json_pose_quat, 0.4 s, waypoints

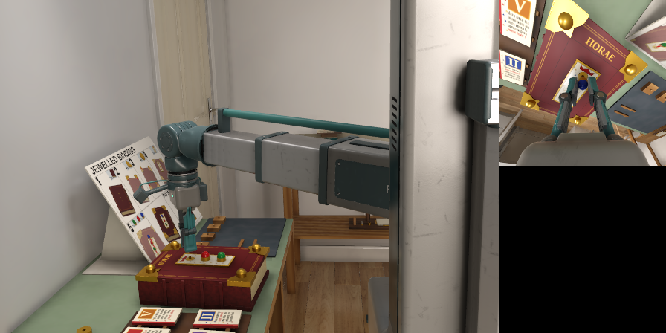R 443 576 106, 0 0 -100, 87 48 0, 18. Camera -597 282 510, 97 14 -22, 13 -99 -5
{"arm": {"position": [0.443, 0.576, 0.106], "rotation": [0.000, 0.508, 0.862, -0.001], "gripper": 0.018}}

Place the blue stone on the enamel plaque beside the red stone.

{"arm": {"position": [0.444, 0.576, 0.100], "gripper": 0.008}}
